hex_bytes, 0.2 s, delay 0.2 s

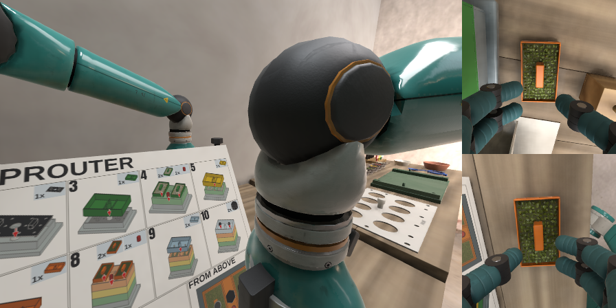R 48 227 97, 0 100 0, 52 -1 -85, 31, tips 0 -25 146, 12 23 147, -12 23 147. L -139 199 423, 0 100 0, 76 0 65, 31, tips 0 24 145, 12 -23 147, -12 -23 146. Base. Camera 313, 0 20 98, 100 0 0

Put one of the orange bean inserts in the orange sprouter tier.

800800800800800800C138008008008008008008008008007FE800810800800800C26800800800800800800800800800800800800
